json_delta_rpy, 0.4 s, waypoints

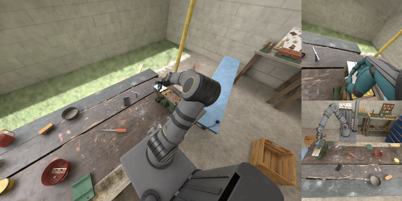R 414 -293 982, 13 28 -95, 78 -63 -8, 2, tips 14 27 90, 15 48 92, 5 37 56. Base. Head -38 52. Camera -2 111 1559, 49 -39 -78, -62 -78 0

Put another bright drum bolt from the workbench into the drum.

{"arm": {"position": {"x": -14.8, "y": -32.9, "z": -1.7}, "rotation": {"roll": 4.8, "pitch": -2.3, "yaw": 20.3}, "grip": 0.00, "thumb": {"thumb_x": 0.2, "thumb_y": 2.7, "thumb_z": -1.0}, "index": {"index_x": 0.2, "index_y": -2.5, "index_z": -1.2}, "middle": {"middle_x": 0.0, "middle_y": 0.0, "middle_z": -0.1}}, "base": {"forward": 0.0, "left": -0.2, "turn_left": 0.0}, "head": {"pan": 0.1, "tilt": 0.0}}
